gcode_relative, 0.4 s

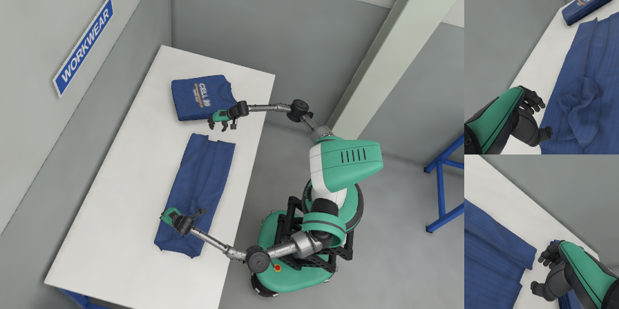R 639 -264 963, 0 0 -100, 100 -1 0, 41, tips 15 19 124, 21 75 125, 4 74 125, -12 75 122, -28 77 109. L 691 284 947, -1 0 -100, -78 62 1, 40, tips 15 -20 124, 21 -74 126, 4 -74 125, -13 -75 122, -27 -76 110. Base. Camera 477 905 2623, 3 -53 -85, -96 -24 12

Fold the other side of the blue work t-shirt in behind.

T1 G91 G1 X0.0 Y0.0 Z0.0 A0.0 B0.0 C0.0 S41.3
T2 G91 G1 X19.3 Y-31.7 Z-20.6 A0.1 B0.0 C16.0 S39.9
